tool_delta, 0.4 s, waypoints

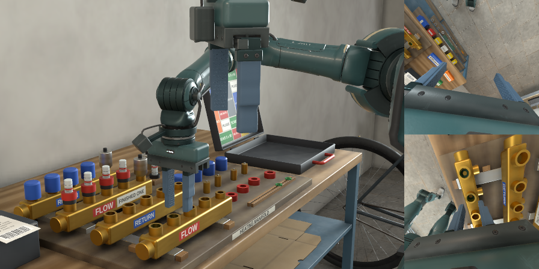R -46 374 989, 0 100 0, -84 0 55, 31. L 33 119 606, 0 100 0, 20 0 -98, 110. Base. Camera 480, 0 24 97, 100 0 0

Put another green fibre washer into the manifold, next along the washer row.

R338494497500500500503 L500500500 B500500500
